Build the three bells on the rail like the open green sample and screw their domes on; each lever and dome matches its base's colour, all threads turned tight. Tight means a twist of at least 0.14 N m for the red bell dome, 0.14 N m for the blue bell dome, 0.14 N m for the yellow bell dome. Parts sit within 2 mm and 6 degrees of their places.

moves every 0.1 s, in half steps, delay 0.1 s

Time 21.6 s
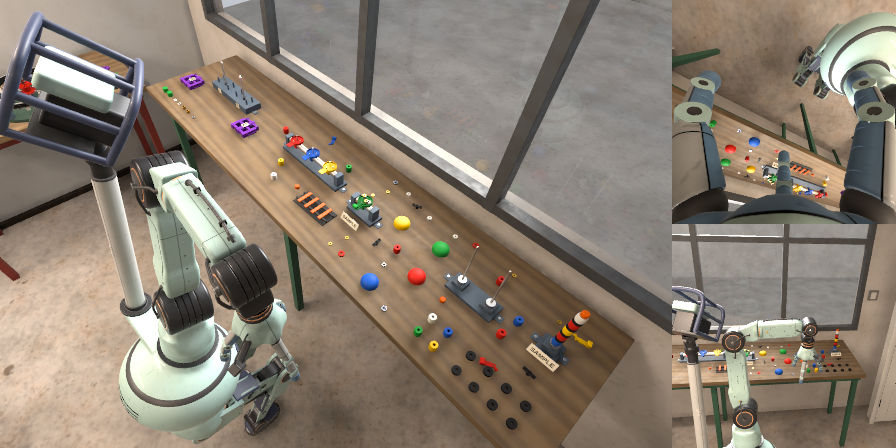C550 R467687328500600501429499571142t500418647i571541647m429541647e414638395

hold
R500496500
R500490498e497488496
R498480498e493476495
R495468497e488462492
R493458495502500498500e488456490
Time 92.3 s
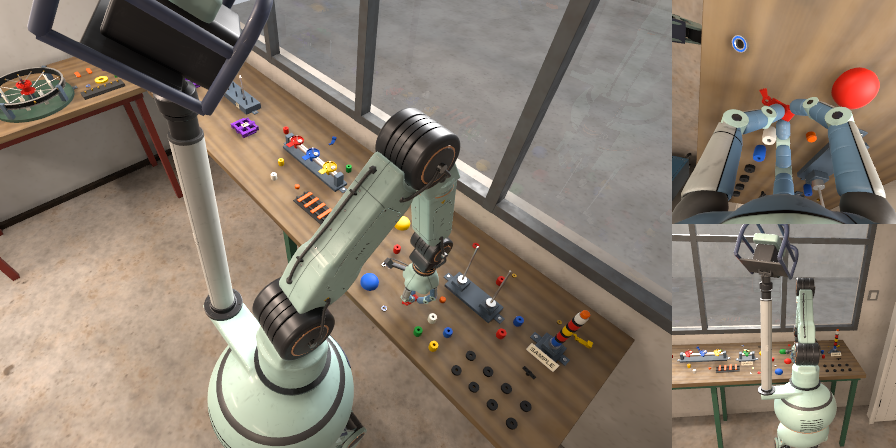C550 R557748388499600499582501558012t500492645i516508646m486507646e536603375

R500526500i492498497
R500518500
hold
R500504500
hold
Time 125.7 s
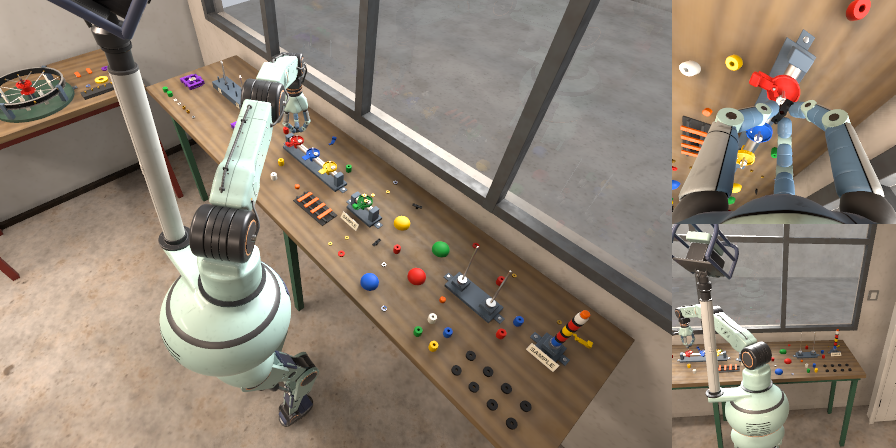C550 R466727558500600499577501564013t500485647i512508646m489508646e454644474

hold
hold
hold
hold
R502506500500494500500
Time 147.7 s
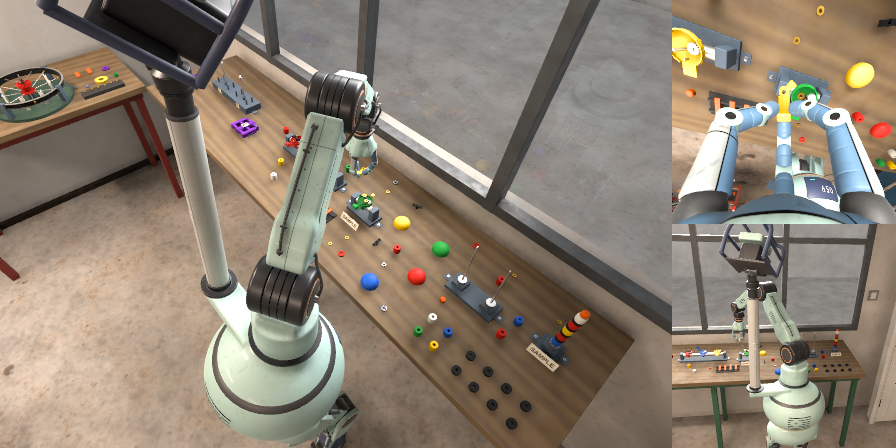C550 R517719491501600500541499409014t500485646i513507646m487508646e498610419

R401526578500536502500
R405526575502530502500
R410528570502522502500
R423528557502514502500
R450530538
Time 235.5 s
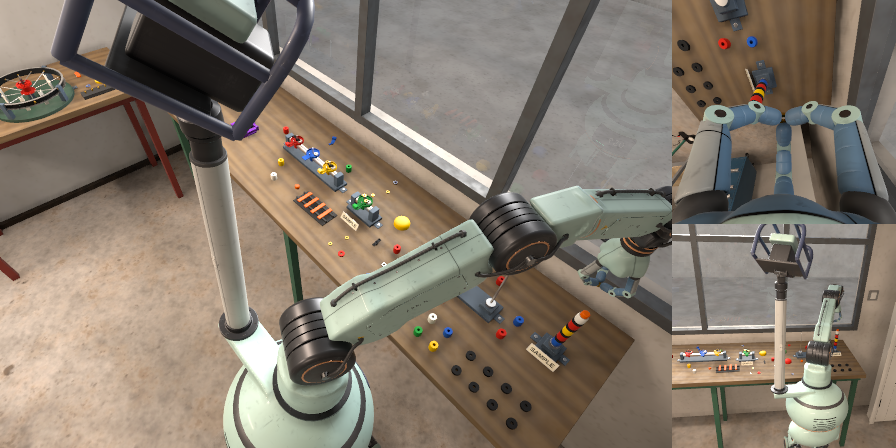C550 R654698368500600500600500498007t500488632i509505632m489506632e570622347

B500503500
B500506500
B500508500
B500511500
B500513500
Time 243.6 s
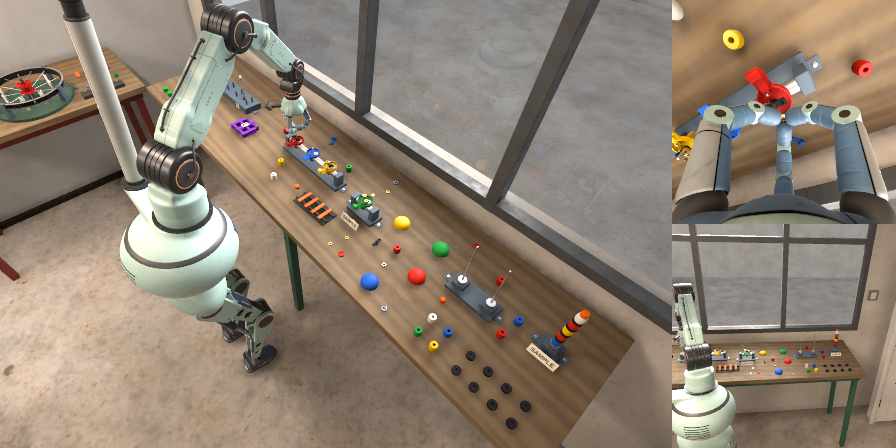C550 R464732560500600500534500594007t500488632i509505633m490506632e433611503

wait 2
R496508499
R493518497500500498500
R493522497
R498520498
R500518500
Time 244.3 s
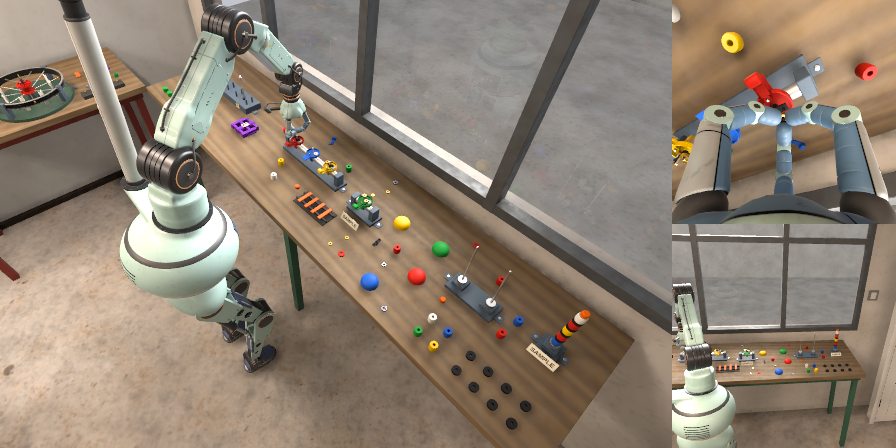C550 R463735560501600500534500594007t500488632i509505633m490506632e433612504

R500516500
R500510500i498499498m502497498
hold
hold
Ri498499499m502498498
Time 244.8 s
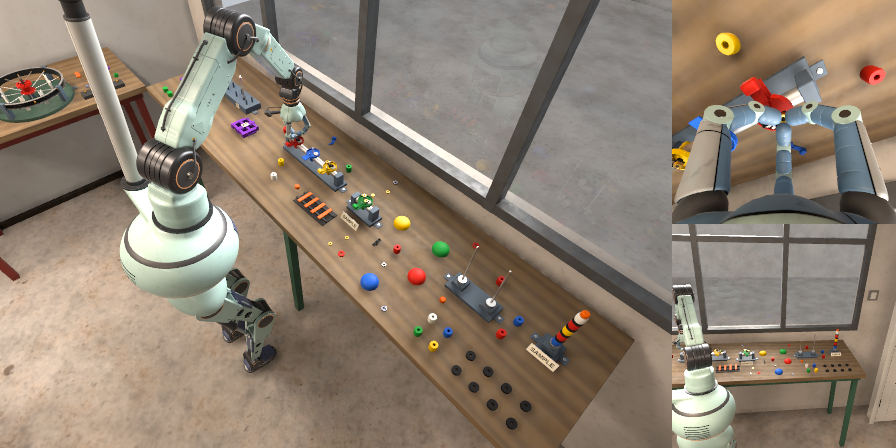C550 R463738560500600500534500594007t500488632i509505632m489505632e433614505

Rt500501500i499500500m501500500
Rt500499500i501501500m499501500
Rt500496500i503502500m497502500
Rt500494500i505503500m495503500
Ri506504500m495504500
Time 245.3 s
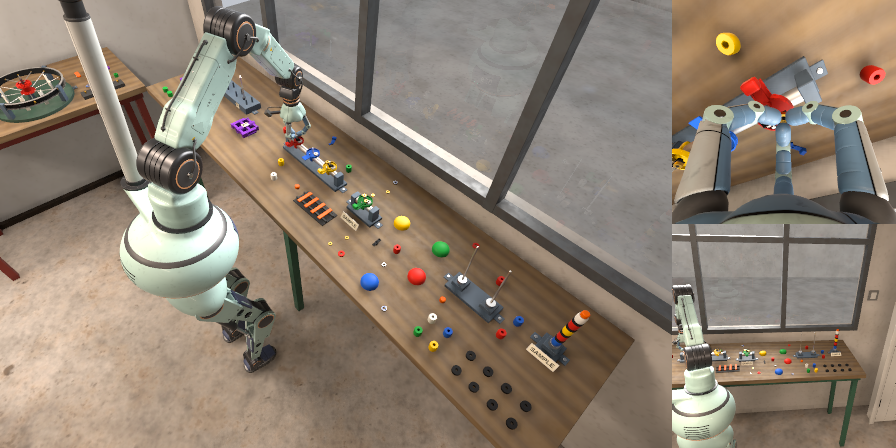C550 R463738560500600500534500594009t500487632i510506632m488506632e433614505

Rt500496500
hold
R500498500
R500492500
R500482500t500500501
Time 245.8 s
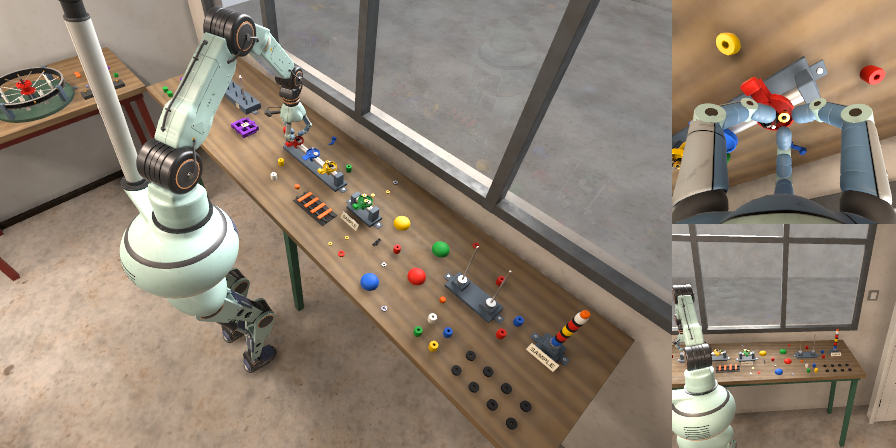C550 R463738560500600500534500594022t500481632i516509632m484509632e433613505

R500472500
R500464500
R500466500
R500472500
R500486500
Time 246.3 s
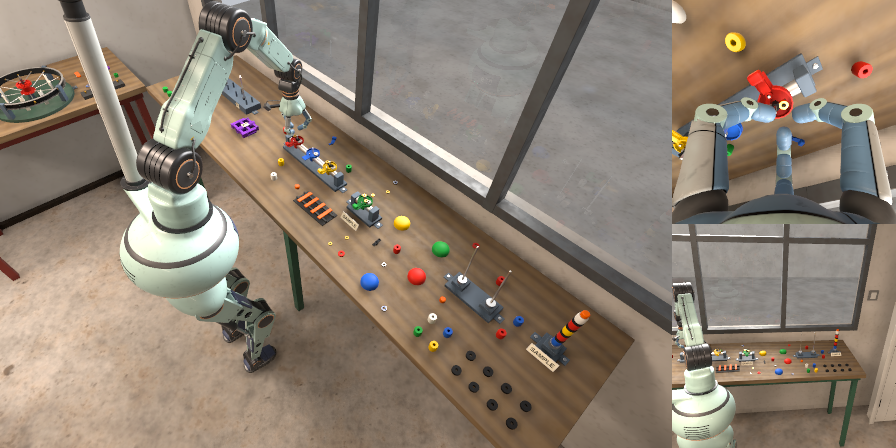C550 R463731560501600500534499594022t500481633i516509632m483510633e432609502

R500496500
hold
hold
R516498507500496500500t500495500i505503500m496502500
R536496518498488500500
R563500531498462500500m496502500
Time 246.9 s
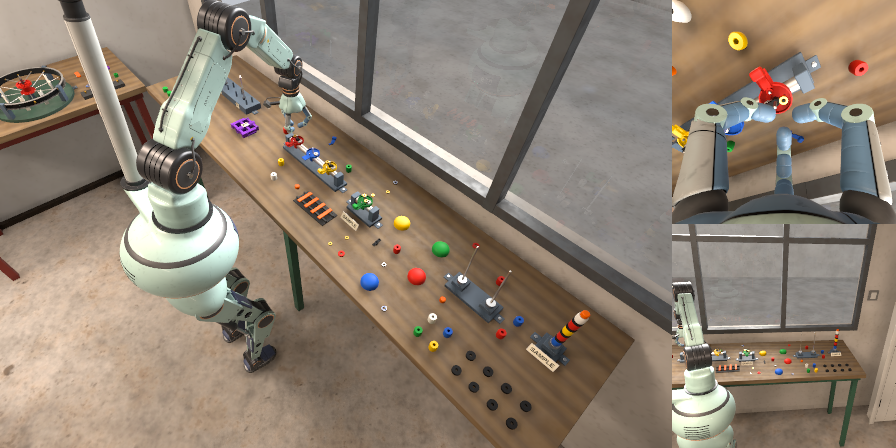C550 R465728561500600500532500595026t500479633i518511632m482510632e433610503

R587508540500434500500
R603528547500414500500
R603548549500408498500
R596560545502412498500
R583558539502424498500
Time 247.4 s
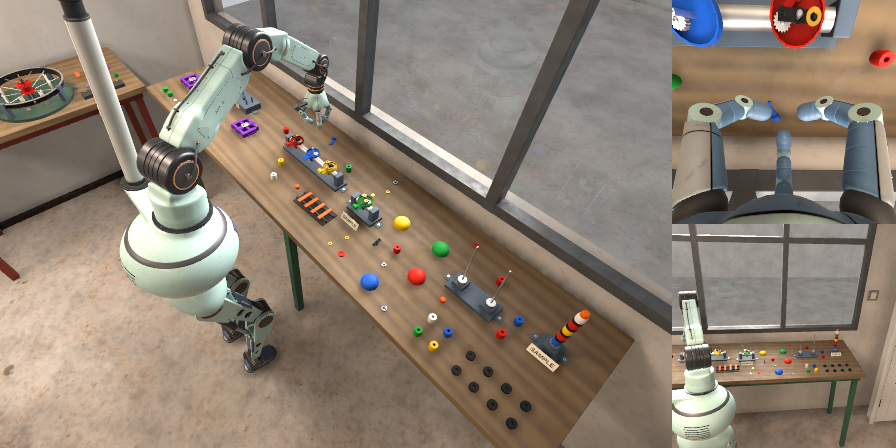C550 R487734571499600499472501596032t500476633i521512632m479512633e444628509

R561544529502450498500
R540530519502476498500
R518514509502492498500
R505506503
hold
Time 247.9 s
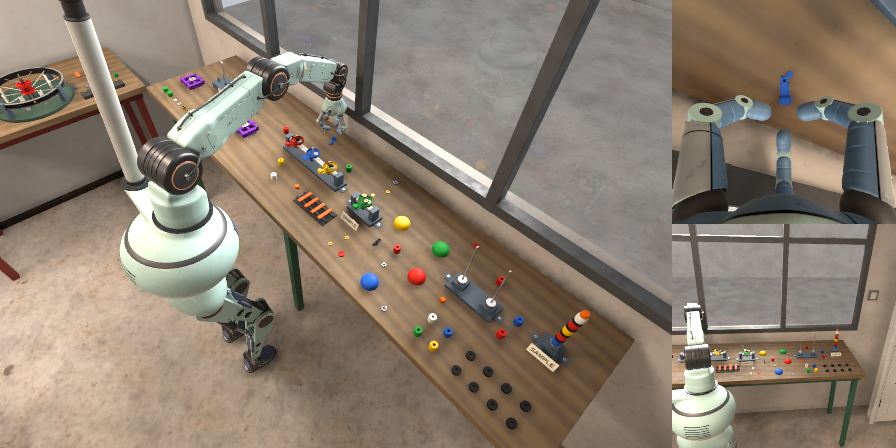C550 R501744578500600500437500578032t500476633i521512632m479512633e451651514

hold
hold
hold
hold
R500516500500496500500
R498536502500492500500
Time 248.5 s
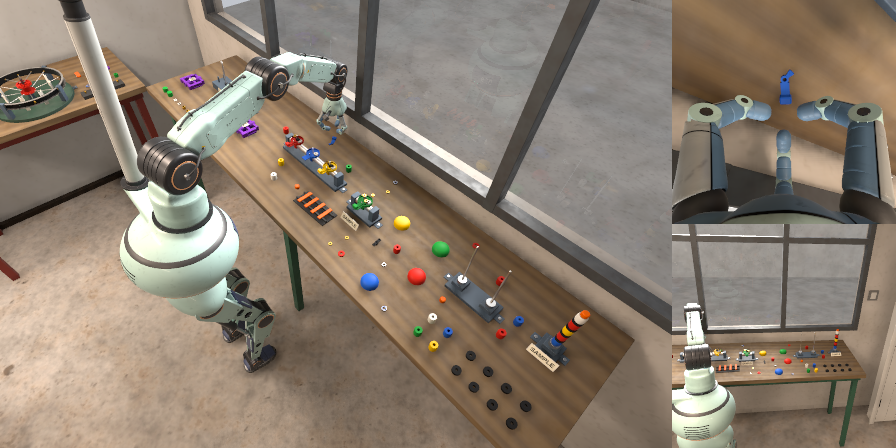C550 R501744578500600500437500577032t500476633i521512632m479512633e451651514

R498554502500494500500
R498558502500496500500
R498546500
R500528500500498500500
hold
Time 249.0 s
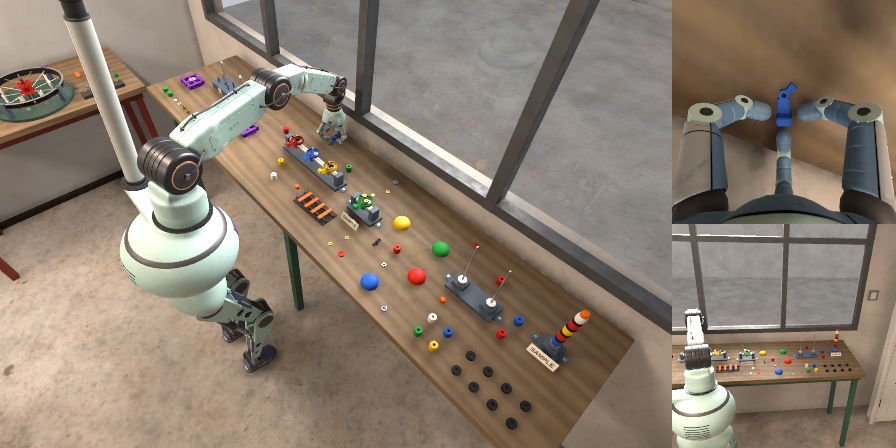C550 R501757578500600500433500575032t500476633i521512632m479512633e452660515

R500504500
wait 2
Rt500506500i496497500m504498500
hold
Rm504498500
Rt500504500i496498500m504498500
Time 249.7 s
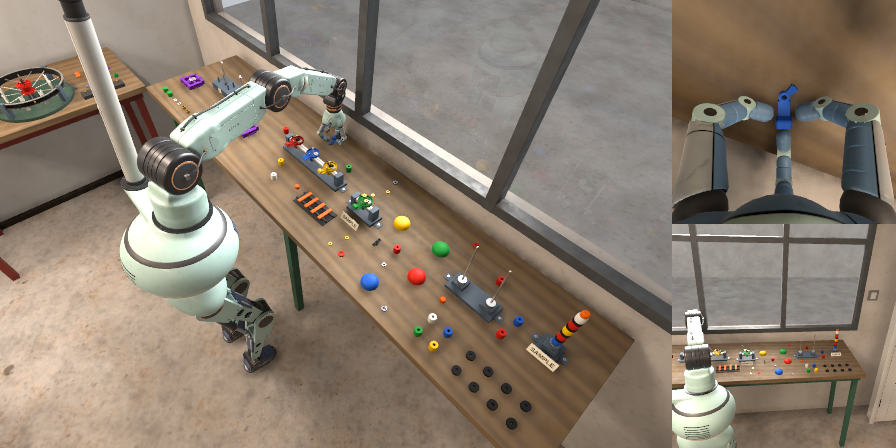C550 R501758578500600500433500574026t500480633i519511632m481511633e452661515

Rt500503500i496498500m504498500
Rt500503500i496498500m504498500
Rt500504500i496498500m504497500
Rt500502500i499500500m501500500
Rt500501498i497499498m503498498
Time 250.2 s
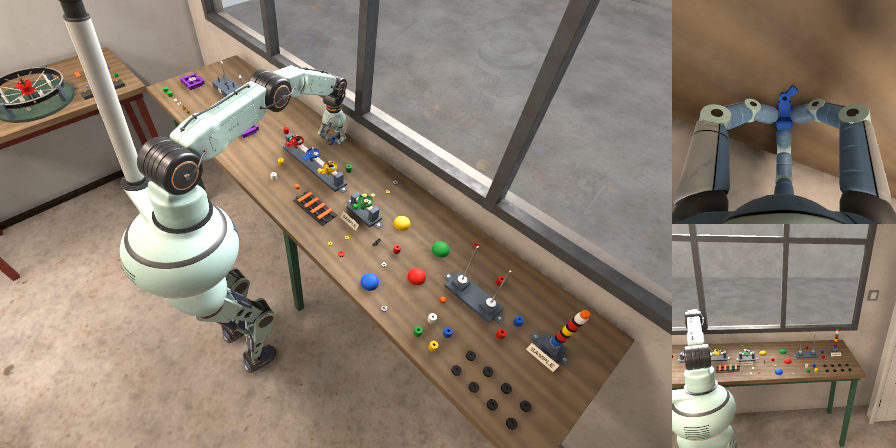C550 R501758578500600500433500574016t500485633i514508633m486508633e452661515

Rt500503497i495497496m506497496
Rt500504496i493495494m508495494
R500494500i493496495m507496495
R500486500i493496496
R500476500
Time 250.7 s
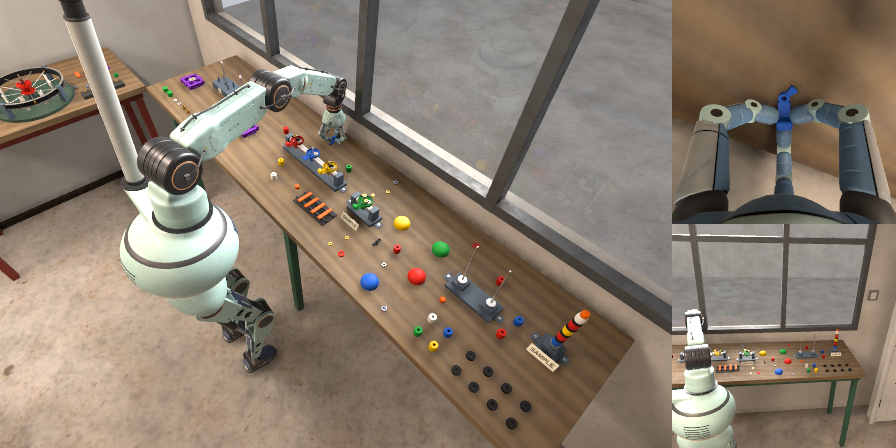C550 R501757578500600500433500574015t500485632i514508632m487507632e452660515

R500470500t500502499i495498498m504498498
R500470500
R500476500
R500484500i496497497
hold
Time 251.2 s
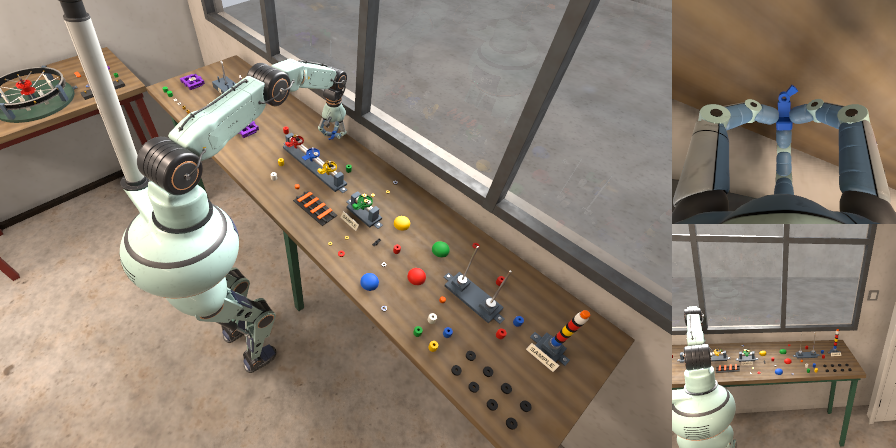C550 R501750578500600500433500574015t500485632i514508632m487507632e451655514

hold
hold
R494490489500508500500
R488480478500520500500t500503498i495498496
R482468469500548500500i494497496m505497497
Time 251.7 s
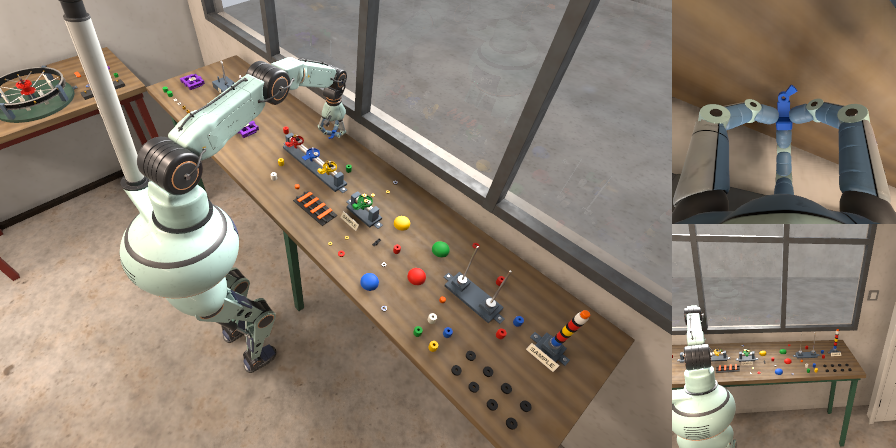C550 R500748577500600500436500577015t500484632i514507632m487507632e451649513

R478464461500574502500
R478464461500590502500t500504498m506497496
R479466465500596502500i493496496
R481470467500596502500
R481468467500596502500
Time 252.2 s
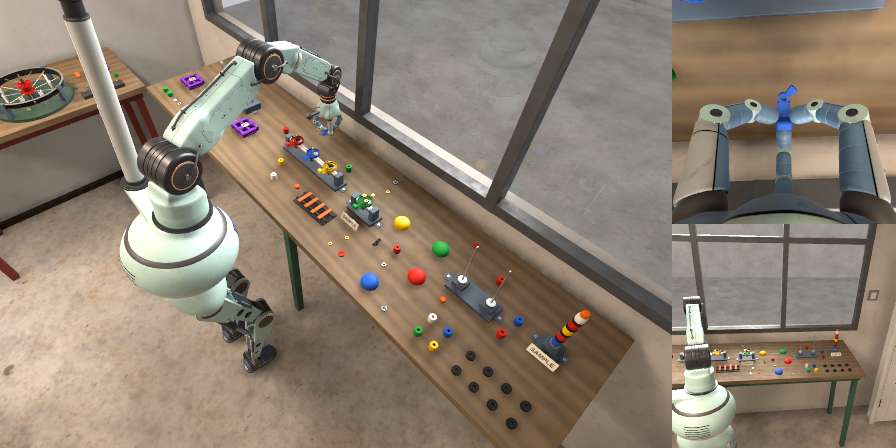C550 R495740568500600500496500600015t500485632i514508632m487507632e448633509

R481468467498596502500
R481468467498596502500
R479472465500598500500
R479474465500596500500
R479476463500596502500
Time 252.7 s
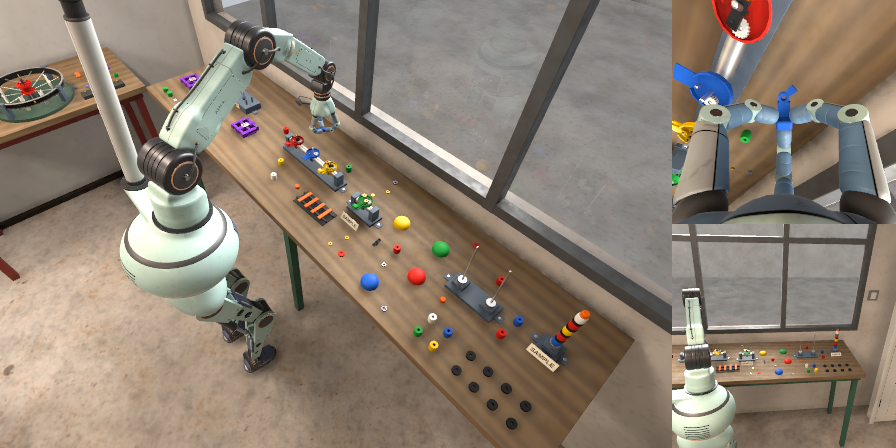C550 R490732559500600500576500565015t500484632i514507632m487507632e445620503

R478480459500598502500
R478488459500596502500
R476492460498594502500
R476498458498596502500
R476502458500596502500
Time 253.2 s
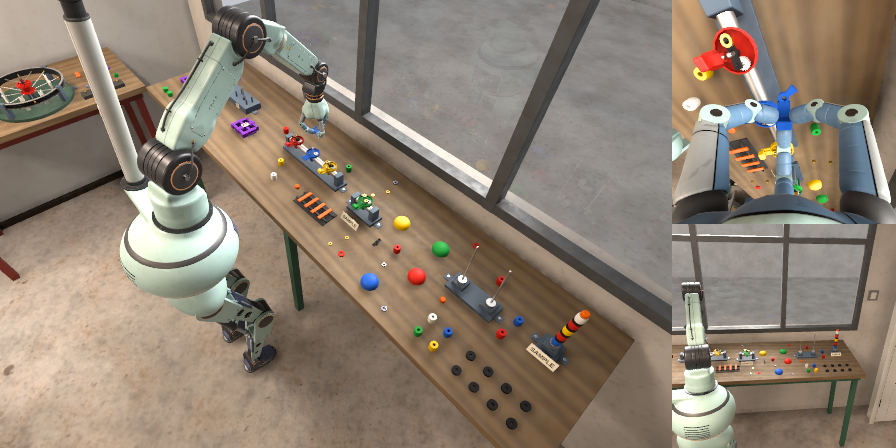C550 R483727548500600500598500481015t500484632i514507632m487507632e441609496

R476504458500596500500
R476506458500596500500
R473512454500594502500
R473516454500588502500
R479524465498560500500
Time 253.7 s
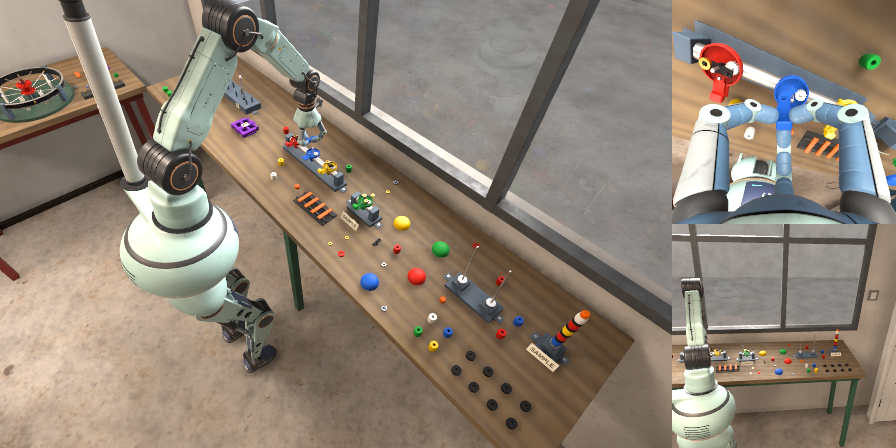C550 R476730535500600500539500408015t500484632i514507632m487507632e438602490

R488526480498528500500
R494518491500510500500
R500506498
hold
hold
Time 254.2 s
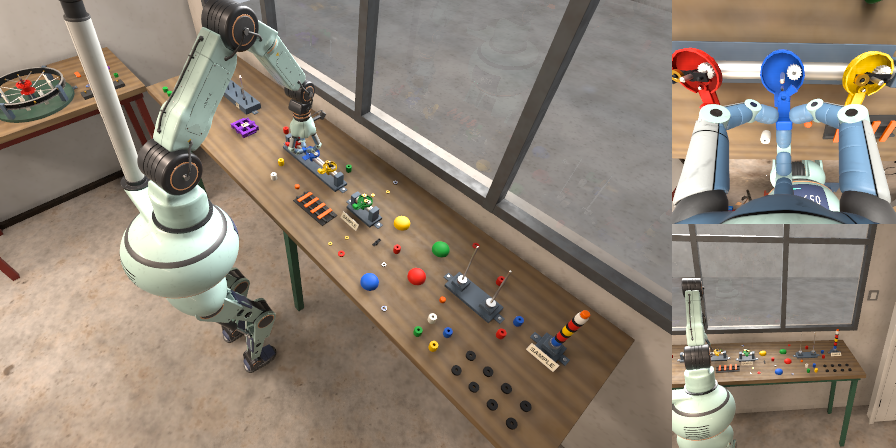C550 R473734531500600500519500402015t500484632i514507632m487507632e438602490

hold
R500500500
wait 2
R496510499500502500500
R493522497
R493524497500502500500
R498520498i493495495
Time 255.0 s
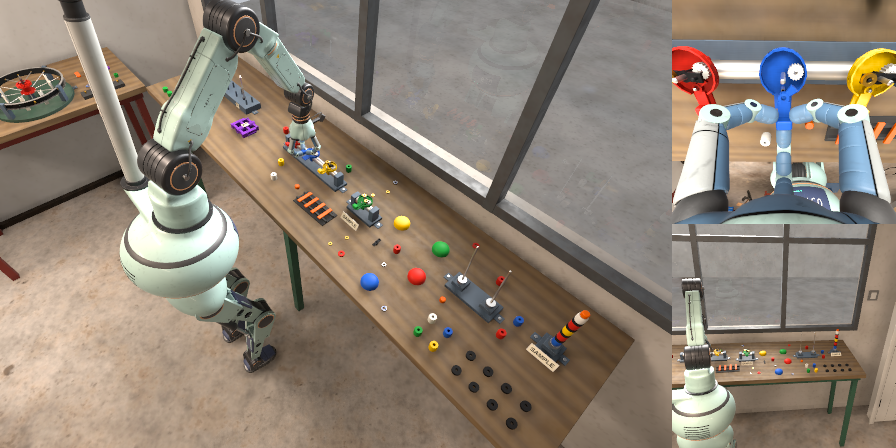C550 R473737531500600500519500402015t500484632i514507632m487507632e439603491

R500516500
R500516500
R500516500
R500516500
hold
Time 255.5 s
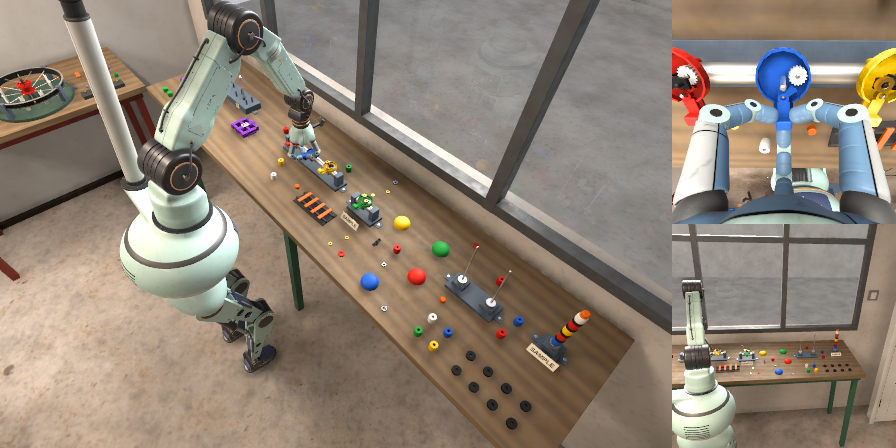C550 R472742531500600500518500402015t500484632i514507632m487507632e441607493

hold
R500500500
hold
Rt500503498i495497496m504497497
Rt500501500i498499499m501499500
Rt500499500i501500500m499501500
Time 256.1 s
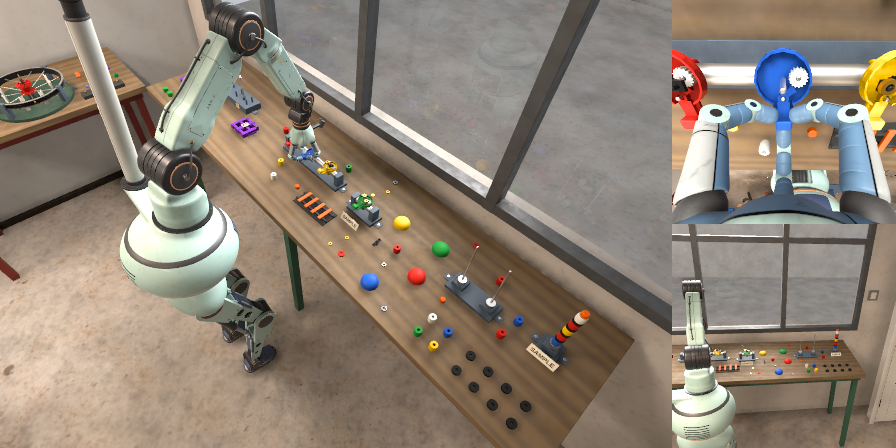C550 R472742531500600500518500402015t500484632i514507632m487507632e441607493

Rt500497500i503502500m497502500
Rt500495500i504502500m497502499
Ri503502500
Rm498501500
Rm498501501
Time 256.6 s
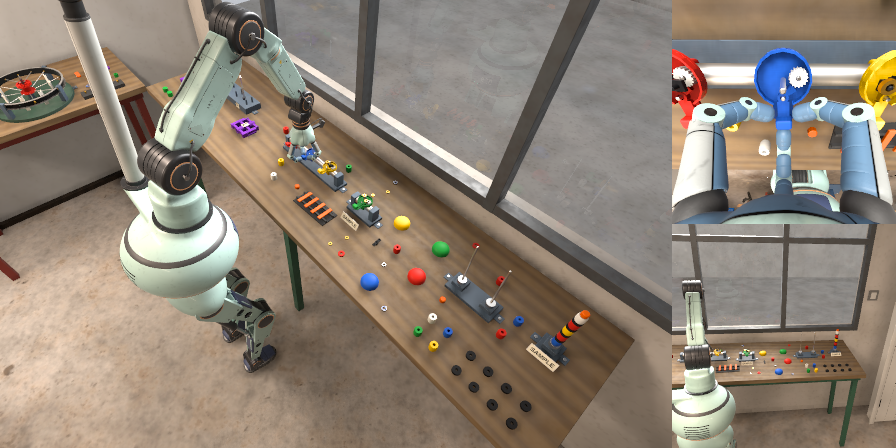C550 R472742531500600500518500402024t500479633i518509632m483509632e441607493

R500498500i500501500
R500488500
R500476500i500501500
R500460500
R500450498
R500452500
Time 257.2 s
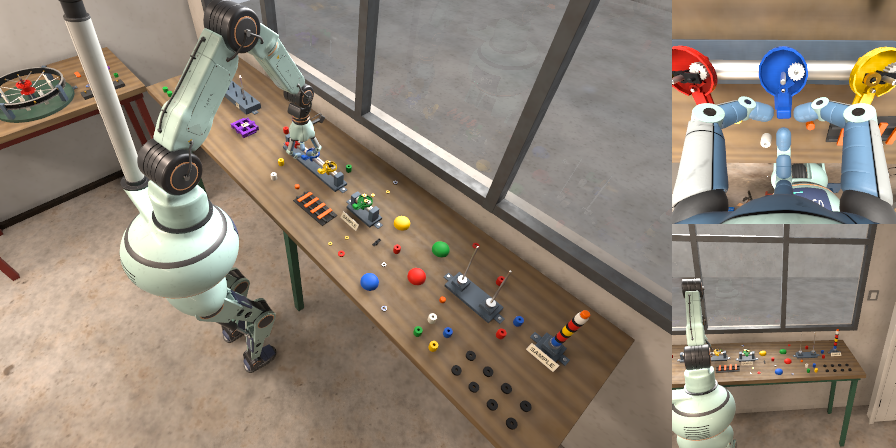C550 R472735531500600500518500402026t500479633i518510632m482510633e439604491

R500462500
R500480500
hold
R500500500
hold
hold
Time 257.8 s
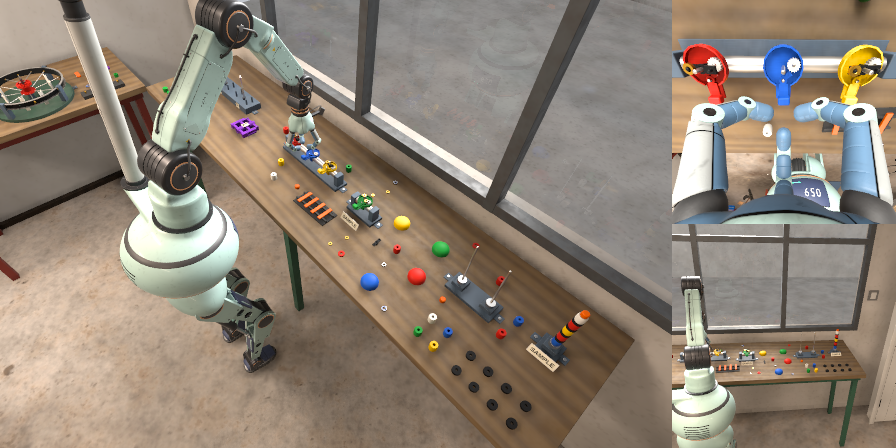C550 R472729531500600500518500402026t500479633i518510632m482510633e436599488

R515500493t500501500m501500500
R534498487500498500500
R563496476500490500500
R587494467500480500500
R606494459500470500500
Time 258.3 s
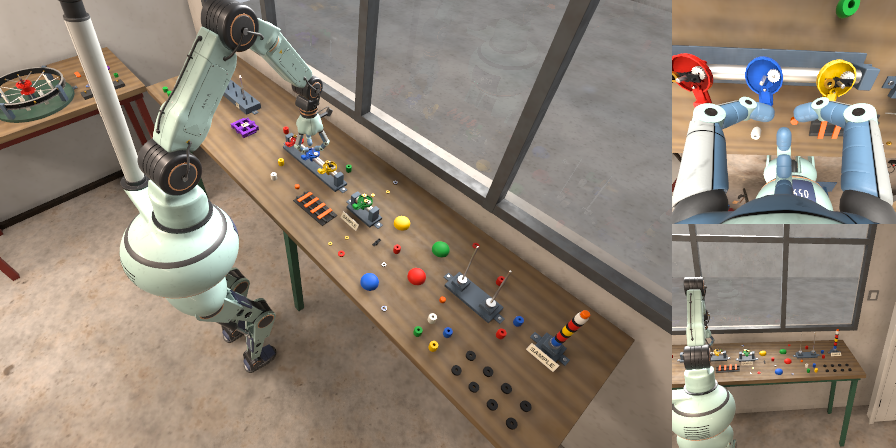C550 R482728527500600500523500403025t500480633i518510632m483510633e439600486

R616494455500464498500
R621496452500462498500
R619504453498462498500
R618520455498462498500
R614534458500462498500
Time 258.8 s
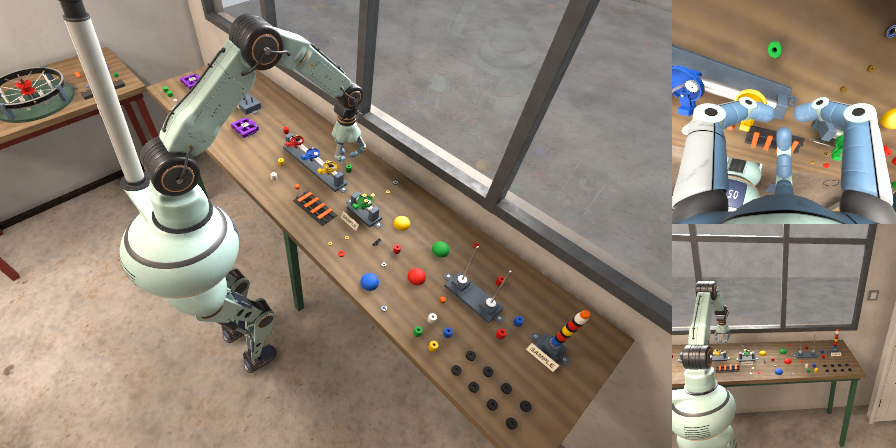C550 R517729514499600500557500418024t500480633i518510632m483510632e458612480

R612546458500462498500
R608552457500462498500
R600550460500468498500
R587544467500476498500
R565532475500486498500
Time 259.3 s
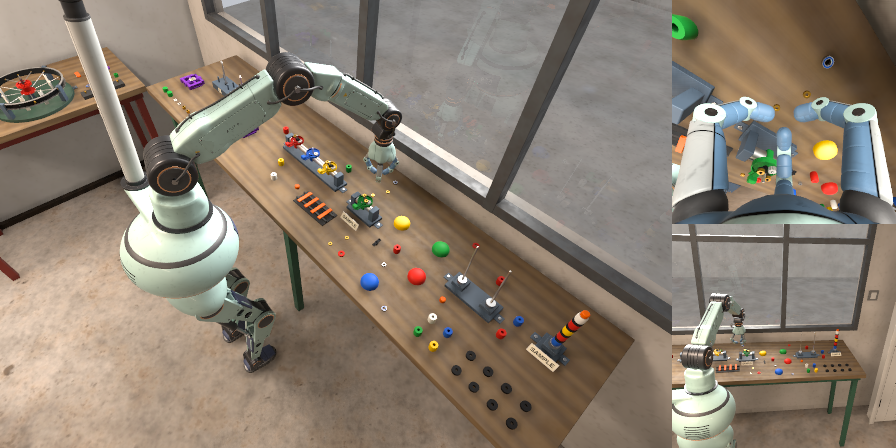C550 R545741503499600500579500439024t500480633i518510632m483510632e475635476

R540520486
R519510494
hold
hold
hold
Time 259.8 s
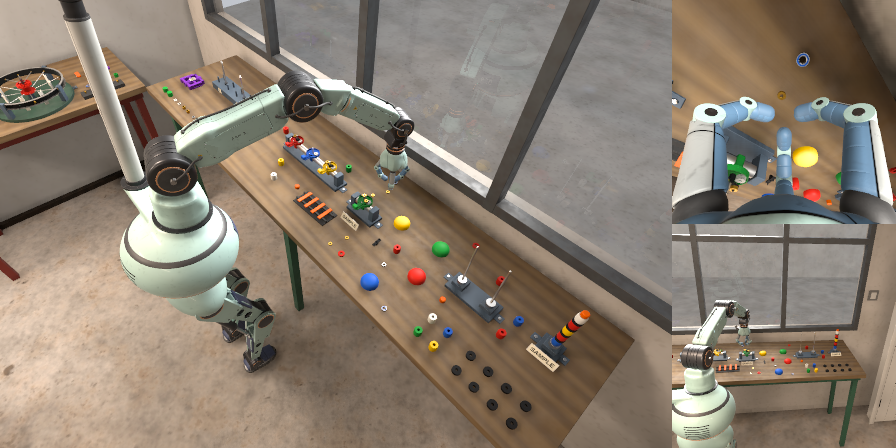C550 R550744501500600500581500441024t500480633i518510632m483510632e478641475

R500500500
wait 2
R498518500
R496536501
R496552503502500500500
R498556502
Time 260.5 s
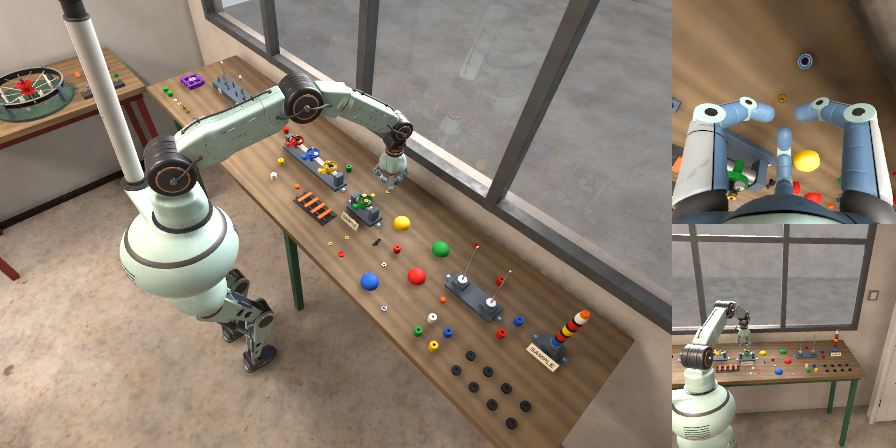C550 R550748501500600499581500441024t500480633i518510632m483510632e478643475

R498546500
R500528500
R500512500
hold
hold
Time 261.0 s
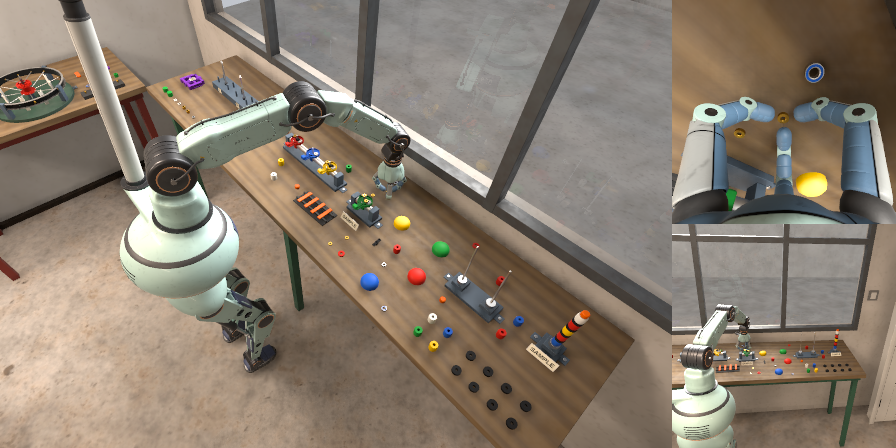C550 R549758501500600500581500441024t500480632i518510632m483510632e480649476

Rt500505500i496498500m504497500
hold
Ri496498500
Rt500503500i496497500m504498500
Rt500503500i496497500
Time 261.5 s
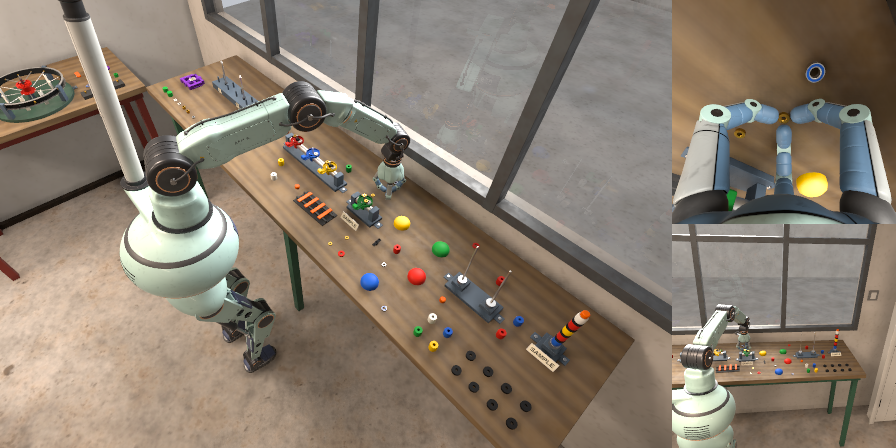C550 R549758501500600500581500441015t500485632i514508632m487507632e480649476

Rt500503500i496498500m504498500
Rt500504500i496498500
Rt500504501i498499501m504498501
Rt500500499i498499499m501499499
Rt500501498i497498497m503498497
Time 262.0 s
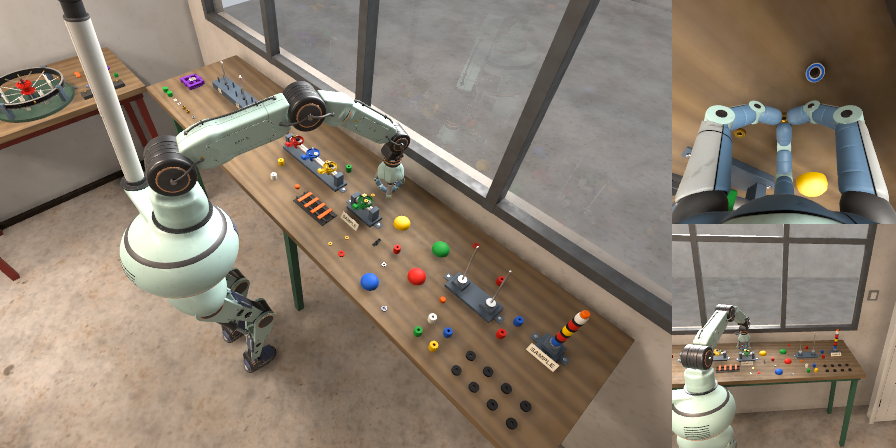C550 R549758501500600500581500441008t500488633i511506633m490506633e480649476

R500500500
R500494500
R500484500m502499499
R500472500
R500466500
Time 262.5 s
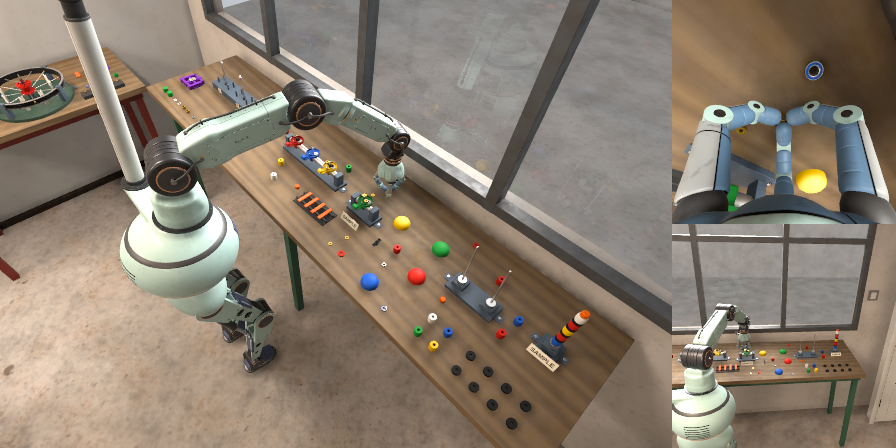C550 R549756501500600500581500441007t500488632i510506632m490505632e479648476

R500470500
R500480500
hold
hold
hold
R491486504500498500500
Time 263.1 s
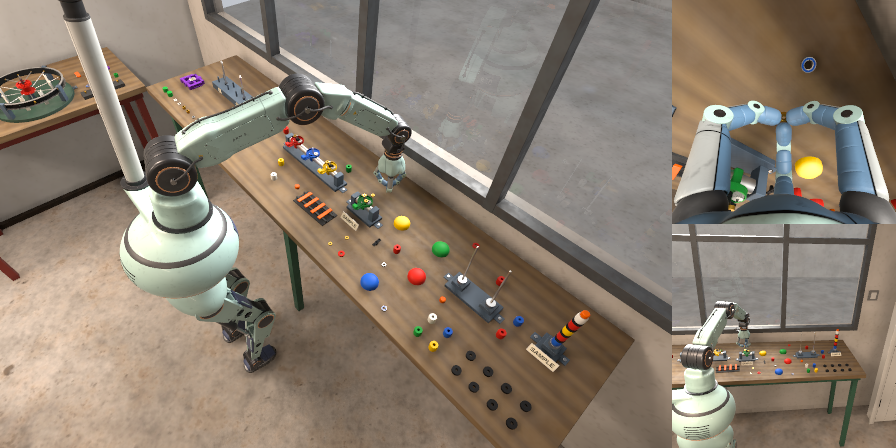C550 R549750501500600500581500441007t500488632i510506632m490505632e478643475

R477472508500492500500
R452456515500478500500
R427448522498462500500
R408440530498450500500
R395440535500442502500
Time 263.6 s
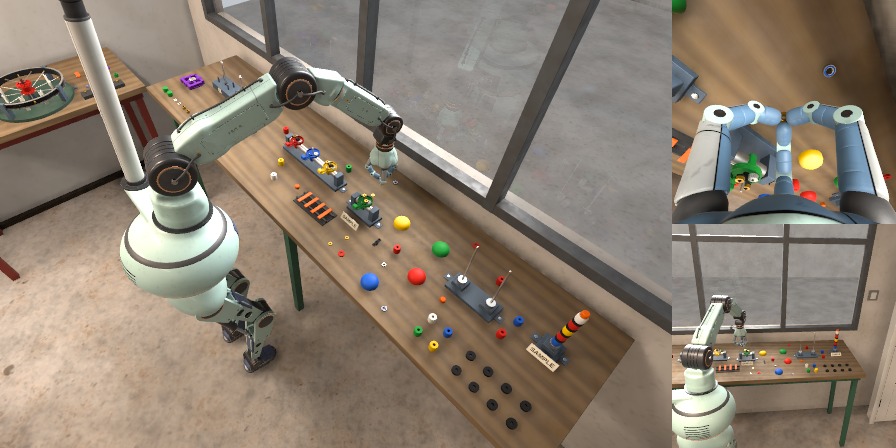C550 R540742504501600500589500454007t500488632i510506632m490505632e472630477

R387446538500440502500
R387454536498440500500
R393474535498446500500
R402494533500454502500
R433510523500472502500i499498499
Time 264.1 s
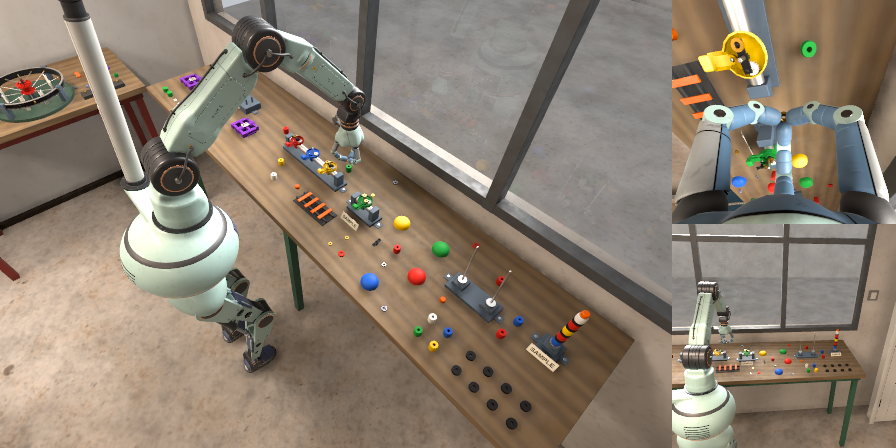C550 R508729515501600500599499511007t500488632i510506632m490505632e452606481

R462518513500488502500
R485514505
hold
R500500500
hold
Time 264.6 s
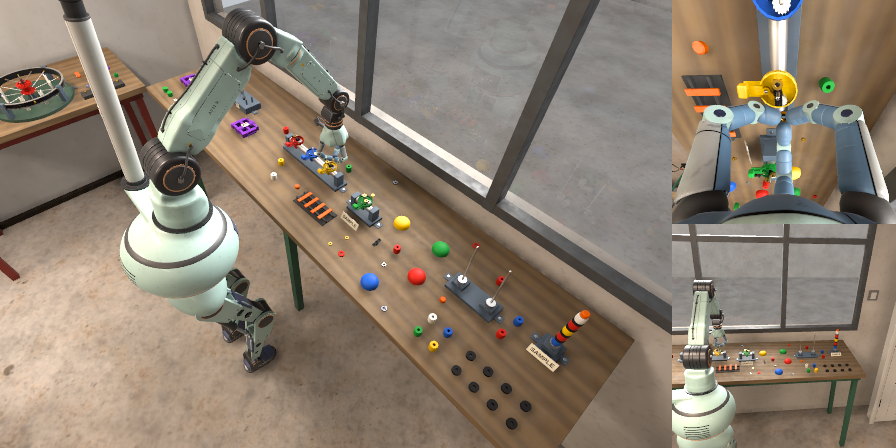C550 R500732517500600501598500520007t500488632i510505632m490505632e450606482

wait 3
R493498497
R489496496498500500500
R491496498
hold
hold
